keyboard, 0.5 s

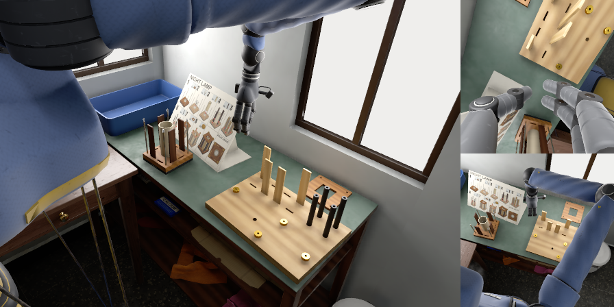R 82 603 1064, -3 100 -6, -39 -6 -92, 17, tips 0 -20 176, 15 19 178, -15 19 178. Camera 1611, 3 56 83, 100 -5 0

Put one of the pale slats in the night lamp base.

> d82 f34 s19 e22
